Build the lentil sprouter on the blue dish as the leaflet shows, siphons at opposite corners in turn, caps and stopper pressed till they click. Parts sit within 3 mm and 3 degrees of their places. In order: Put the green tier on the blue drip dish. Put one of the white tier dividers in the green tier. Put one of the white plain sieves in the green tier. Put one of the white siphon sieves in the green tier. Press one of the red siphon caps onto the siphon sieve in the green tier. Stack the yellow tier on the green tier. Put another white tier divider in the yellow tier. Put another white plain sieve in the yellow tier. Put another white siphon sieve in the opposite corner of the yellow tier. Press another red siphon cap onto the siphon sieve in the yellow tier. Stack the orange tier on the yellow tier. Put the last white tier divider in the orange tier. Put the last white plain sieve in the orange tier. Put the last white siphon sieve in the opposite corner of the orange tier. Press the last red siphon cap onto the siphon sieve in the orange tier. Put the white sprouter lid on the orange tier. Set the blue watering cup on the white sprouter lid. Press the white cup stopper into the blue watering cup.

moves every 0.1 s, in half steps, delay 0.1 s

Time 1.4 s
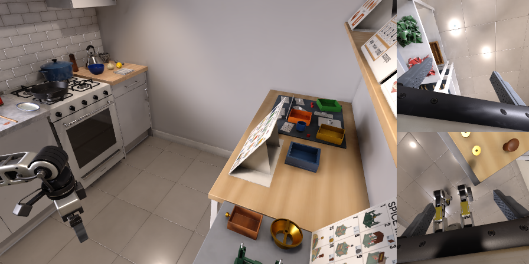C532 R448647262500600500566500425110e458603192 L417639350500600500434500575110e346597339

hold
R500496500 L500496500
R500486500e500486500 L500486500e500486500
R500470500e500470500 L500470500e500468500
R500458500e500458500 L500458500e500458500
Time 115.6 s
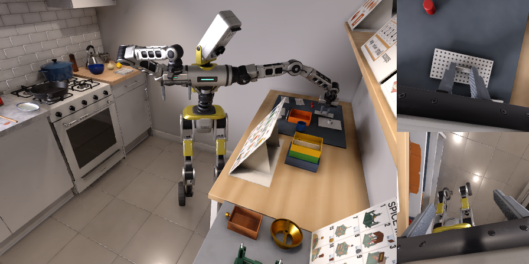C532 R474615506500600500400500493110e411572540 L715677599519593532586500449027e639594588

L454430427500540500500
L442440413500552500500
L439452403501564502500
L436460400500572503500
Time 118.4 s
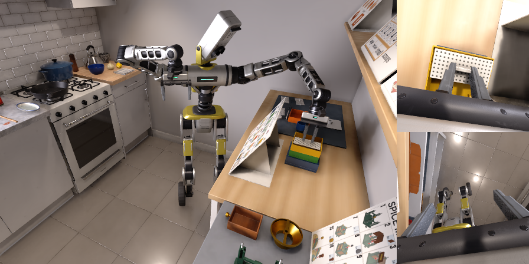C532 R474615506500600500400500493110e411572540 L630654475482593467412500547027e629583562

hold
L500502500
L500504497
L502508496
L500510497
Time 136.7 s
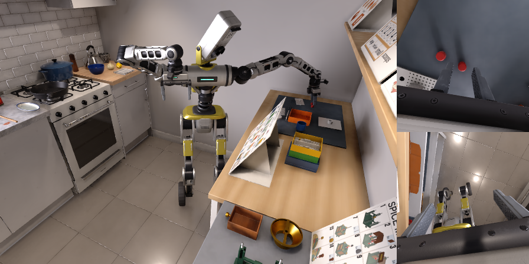C532 R474615506500600500400500493110e411572540 L710681633521598498493500400036e636596614

L501526502
L500516500
L500506500
hold
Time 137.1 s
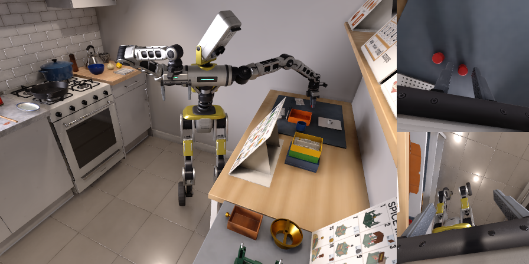C532 R474615506500600500400500493110e411572540 L710684633521598498493500400036e637599614

hold
L500500500500500500464
hold
hold
hold
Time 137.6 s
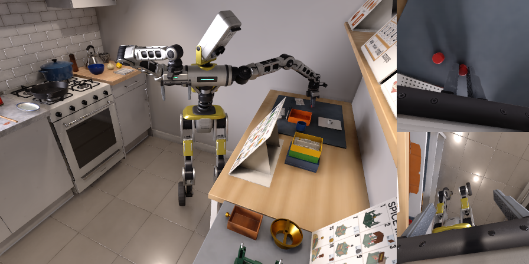C532 R474615506500600500400500493110e411572540 L710684633521598498493500400016e637599614

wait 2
L497486497
L493468488
L477452462
L461444433500504500500
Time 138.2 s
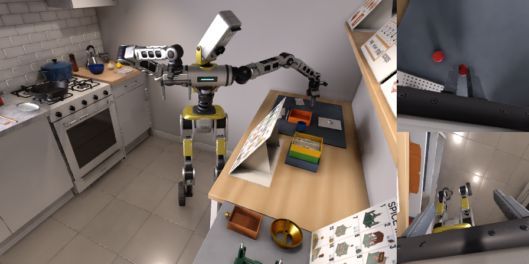C532 R474615506500600500400500493110e412572540 L708680631521598499493500400016e635590613

L448444411500506500500
L442450397500508500500
L439458393498508501500
L437462391498510501500
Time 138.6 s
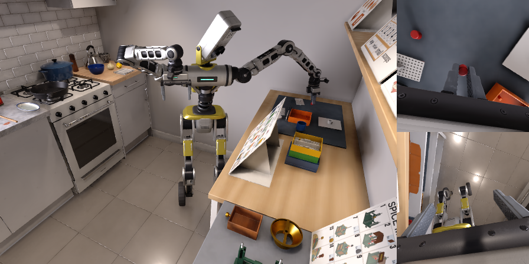C532 R474615506499600500400499493110e412572540 L697668611522598498488501401016e627570604

L437466391498510501500
L436468392498510501500
L436470392498510501500
L439472393498510501500
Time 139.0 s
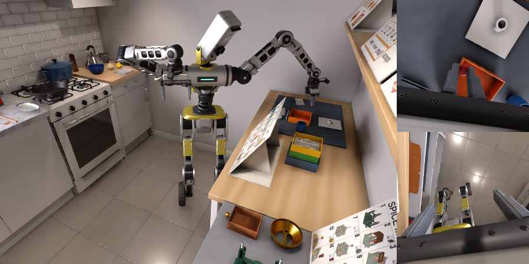C532 R474615506499600500400499493110e412572540 L683661587521598497481501402016e617558592

L445478403498510501500e466470461
L452484418500510503500e479482506
L454484421498508501500e492492538
L450480410497510500500e495496532
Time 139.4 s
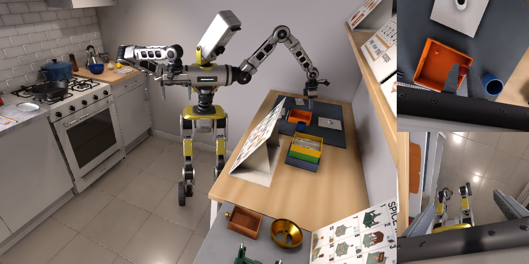C532 R474615506500600500400500493110e411572540 L670656564520598495473500404016e612553591

L441478396500510500500e496498508
L436482390500510500500e497500487
L436486390500512500500e505504478
L436486390498512501500e516512479
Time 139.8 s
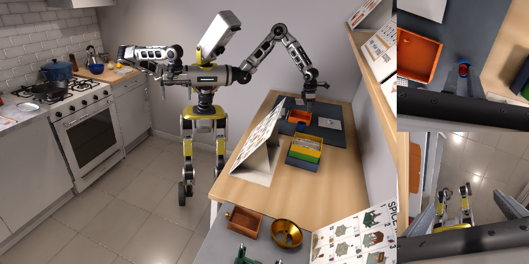C532 R474615506500600500400500493110e411572540 L657652541520598493464501407016e611553589

L436488390498510501500e528524477
L435492388498508501500e537534470
L435496388498508501500e541542459
L436500387498508501500e540550444
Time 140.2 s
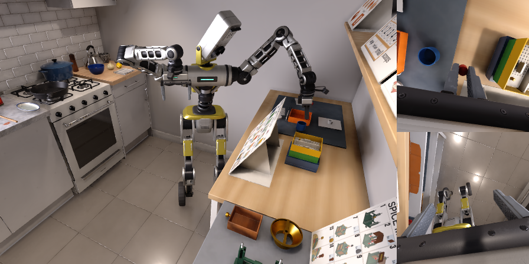C532 R474615506500600500400500493110e411572540 L643650516519598492458501409016e619560582

L437506391498508501500e528550430
L443522405498506501500e518546426
L455536426497504500500e506538431
L476540458e499526454
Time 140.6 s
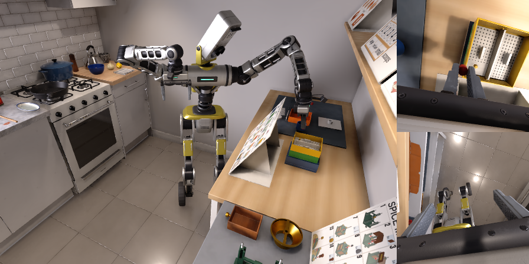C532 R474615506500600500400500493110e411572540 L632653498519598491454501411016e623569566

L492534484498502501500
L497518497
hold
hold
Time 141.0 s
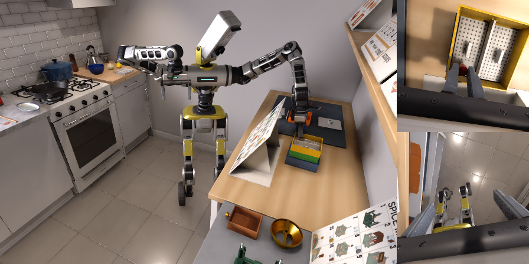C532 R474615506500600500400500493110e411572540 L630659494518598490454500411016e622571563

hold
L501504502
L503506500
L503510500
L500510500
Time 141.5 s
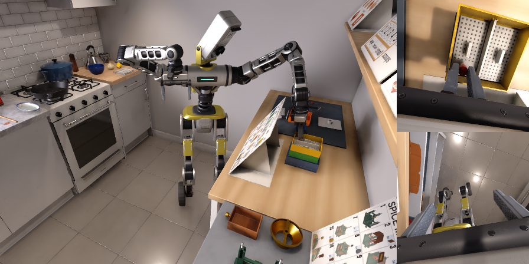C532 R474615506500600500400500493110e411572540 L630660494518598490453500411016e623572563

L500510500
L500508500
L500508500
L500510500
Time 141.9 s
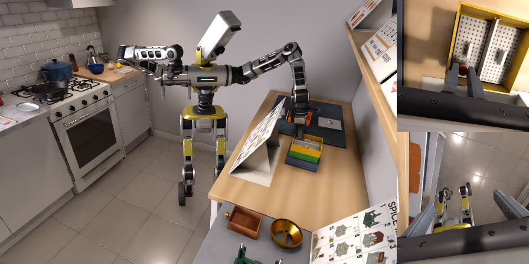C532 R474615506500600500400500493110e411572540 L630662494518598490454500411016e623572562

L500512500
L500510500
L500510500
L500510500
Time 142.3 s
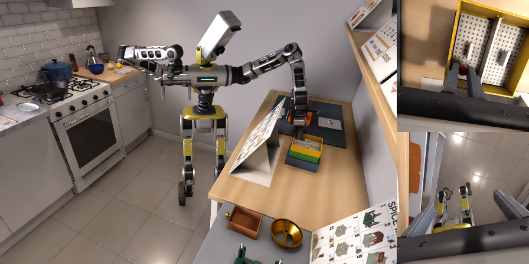C532 R474615506500600500400500493110e411572540 L630664494518598490454500411016e623573561

L500514500
L500518500
L500518500
hold
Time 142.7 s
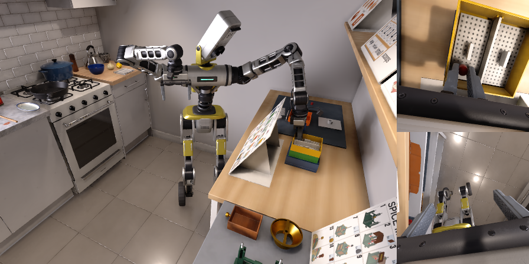C532 R474615506500600500400500493110e411572540 L630664494519598490454500411016e623573561

L500516500
L500512500
L498508501
L498504501
hold
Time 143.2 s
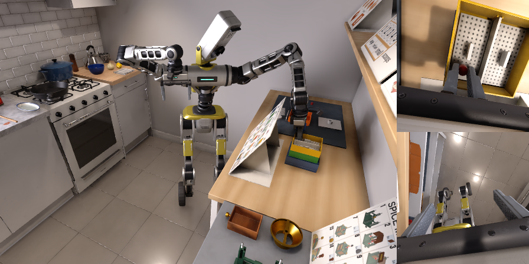C532 R474615506500600500400500493110e411572540 L630664494519598490454500411016e623573561

hold
L500500500500500500500
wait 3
L500500500500500500510
L500500500500500500507
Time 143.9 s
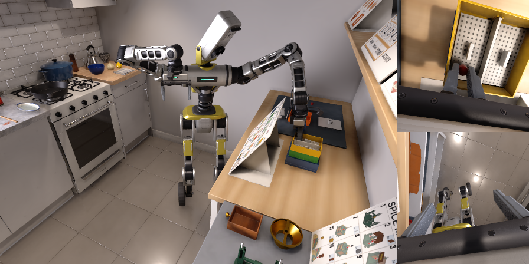C532 R474615506500600500400500493110e411572540 L630664494519598490454500411026e623573561

hold
L500490500
L498476501
L500462503
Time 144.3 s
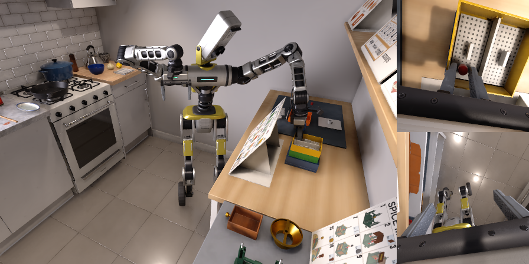C532 R474615506500600500400500493110e411572540 L630661494519598490454500411023e623572562

L502454509
L511462532501500502500
L520478563504500505500
L530490591505500509500
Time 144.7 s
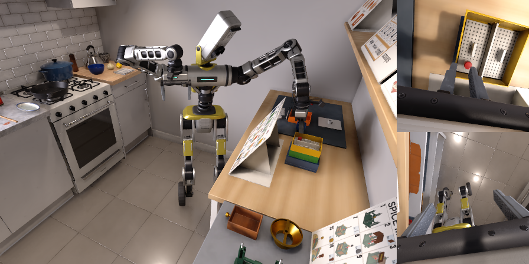C532 R474615506500600500400500493110e411572540 L632654501517598491453500412023e625570572

L533496607509500514500
L532502613511500520500
L531506614512500521500
L532510613510500515500
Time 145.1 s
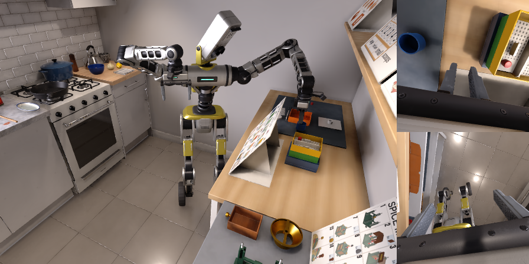C532 R474615506500600500400500493110e411572540 L639654525504600497453499412023e631574595

L535512613506500508500
L538514613503500500500
L540518612
L538526611
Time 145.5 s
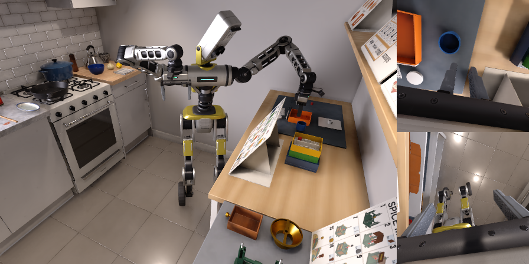C532 R474615506500600500400500493110e411572540 L648658552501600499453499412023e625571612

L537534606
L533542594
L525548578503500500500
L518542550504500502500
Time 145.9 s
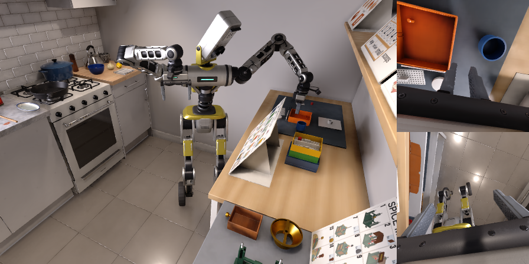C532 R474615506500600500400500493110e411572540 L654667572501600500453500412023e621572622

L510532525
L503518510
hold
hold
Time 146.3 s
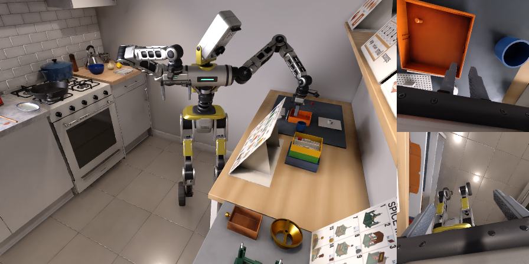C532 R474615506500600500400500493110e411572540 L655670574500600500453500412023e622573622

hold
L502506499496498495500
L503512497494498489500
L506518498490498478500
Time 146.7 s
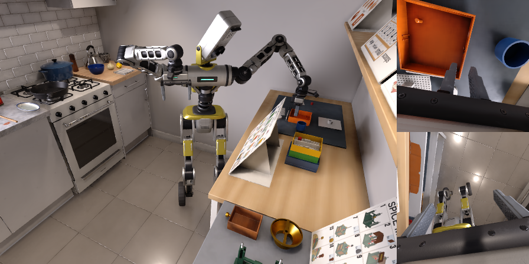C532 R474615506500600500400500493110e411572540 L655672573504600498454500411023e622572622

L506526498483498470500
L500532497486500480500
L499534498
L502530499
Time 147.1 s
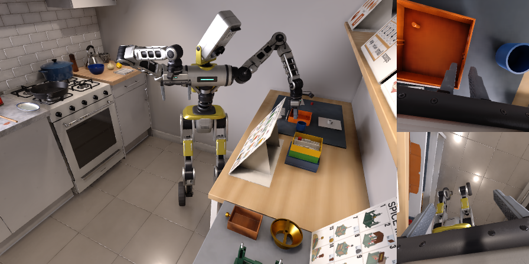C532 R474615506500600500400500493110e411572540 L656679573518598490454500411023e621570619

L502520499500500500476
L500508500
L498502501
hold
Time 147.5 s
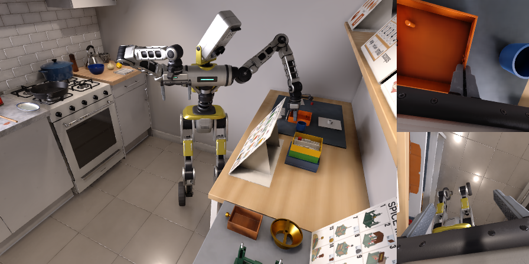C532 R474615506500600500400500493110e411572540 L656681573518598490454500411002e623571617

hold
hold
L500488500
L500468497
L500440484502508499500
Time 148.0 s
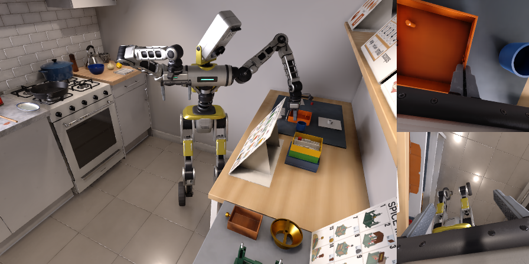C532 R474615506500600500400500493110e411572540 L656676572518598490454499411002e621570619

L496418467502518499500
L493414441499530498500
L493422415499542498500
L489436398500552500500
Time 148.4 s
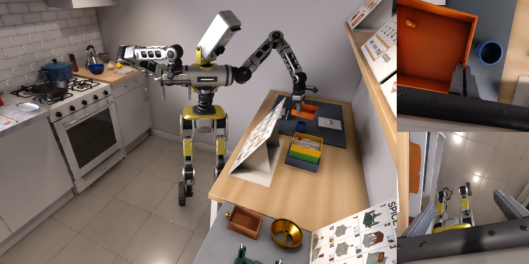C532 R474615506500600500400500493110e411572540 L654659558515598486432500426002e618568622

L487446389500558500500
L482454389500562500500
L475460387499566498500
L465468387499568498500
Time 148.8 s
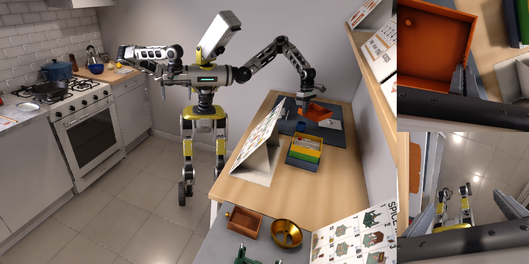C532 R474615506500600500400500493110e412572540 L650650536508598481408500461002e628576613

L457472393499566498500
L454478409499556498500e541560436
L457484424499546498500e532556438
L460488432497542500500e522544438
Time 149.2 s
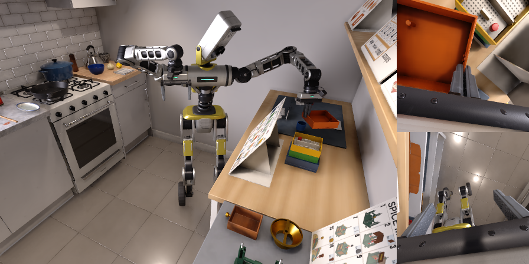C532 R474615506500600500400500493110e411572540 L641646516499598480400500503002e637588599

L463490435497536500500e508514440
L464492439497530500500e489470439
L462492441499530498500e475442438
L460496432497530500500e469444427
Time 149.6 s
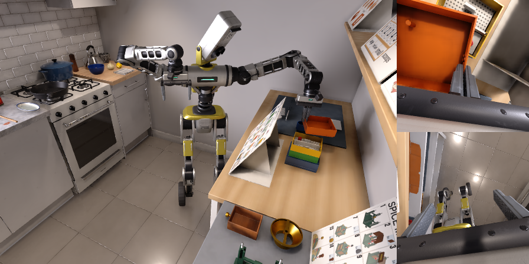C532 R474615506499600500400499493110e412572540 L633645503494598481404499529002e636584585

L458504420497528500500
L462512425497524500500
L474516449497516500500
L487512472497508500500
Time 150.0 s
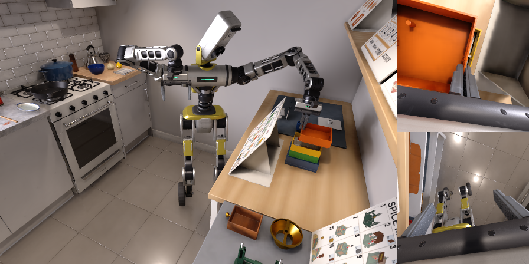C532 R474615506500600500400500493110e412572540 L626648489490598483411499545002e630580569

L496504488
hold
hold
hold
L500498500499500498500
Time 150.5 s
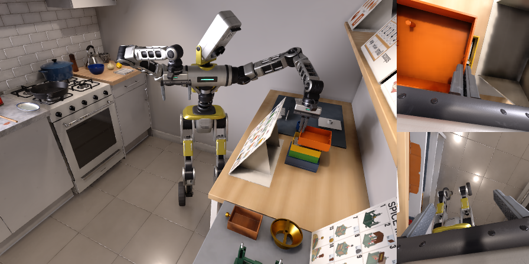C532 R474615506500600500400500493110e412572540 L625649487490598482411499546002e630580568

L497498505
L493498516496500498500
L489500524
L489502524499500498500
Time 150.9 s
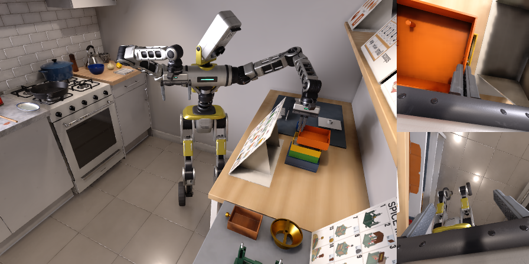C532 R474615506500600500400500493110e411572540 L623649491491598481411501546002e631580572

L491506520
L493506516
L495508509
L498510504499500498500
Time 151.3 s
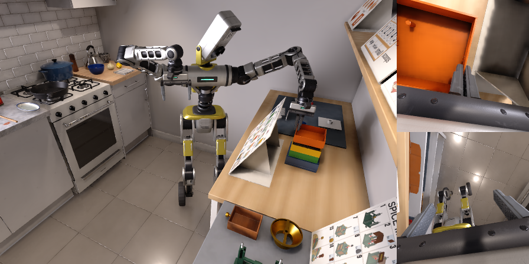C532 R474615506500600500400500493110e412572540 L622651494491598481411501546002e632580574

L500512500
L500512500
L500510500
L500510500
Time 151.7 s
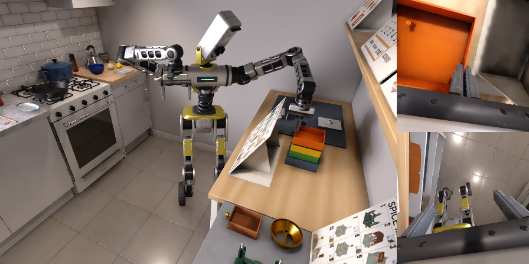C532 R474615506500600500400500493110e412572540 L622653494491598481411501546002e632581574

L500510500
L503508500
L503506500
hold
